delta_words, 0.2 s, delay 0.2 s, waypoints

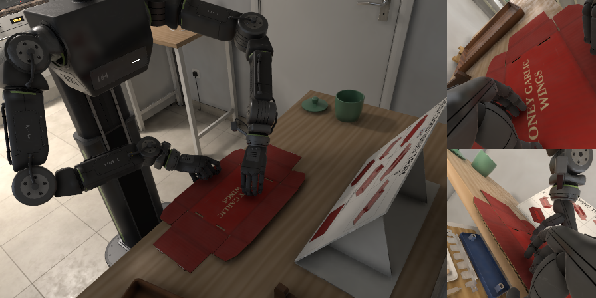R -112 688 755, 43 90 -4, 90 -43 -8, 28, tips 13 11 91, 13 67 91, 5 36 62, -8 34 55, -18 33 50. L 6 667 692, 0 100 0, 33 0 94, 45, tips 13 -11 104, 17 -67 105, 3 -68 105, -10 -68 102, -23 -69 92. Base. Camera 682, -6 61 79, 99 10 0

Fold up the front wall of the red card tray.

R right 18 up 34 near 15 tipaway 1 tipleft 9 open 1t500500500i500500500m500500500r500500500l500500500 L left 1 down 15 away 2 tipaway 1 close 2t499496500i501498501m500498501r500500500l500500500 B501500500
